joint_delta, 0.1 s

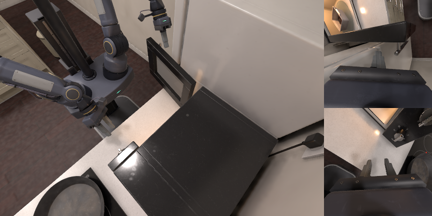R joints -15 8 10 132 106 -31 -144, 421 -131 1029, 60 3 -80, 57 -72 40, 38. L joints 8 -27 -12 116 0 58 40, 324 338 1154, 53 -20 -83, -75 34 -56, 0. Torso joints 531. Camera 759 -128 1699, -33 32 -89, 71 70 -1

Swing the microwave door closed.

L505474548532495493538501
